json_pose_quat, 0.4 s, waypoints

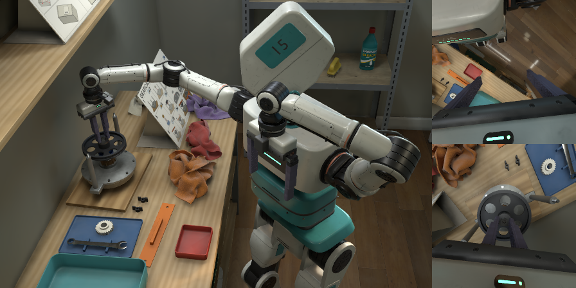R 414 -641 218, 0 0 -100, 99 10 0, 27. L 272 139 447, 0 0 -100, 0 100 0, 128. Base. Camera 951 866 1330, -46 -65 -61, -80 60 -4
{"right": {"position": [0.414, -0.641, 0.218], "rotation": [0.001, 0.670, 0.742, -0.002], "gripper": 0.027}, "left": {"position": [0.272, 0.139, 0.447], "rotation": [0.000, 0.000, -1.000, 0.001], "gripper": 0.128}, "base": [0.000, 0.000, 0.000]}

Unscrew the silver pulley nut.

{"right": {"rotation": [0.001, 0.920, 0.393, 0.001], "gripper": 0.012}}
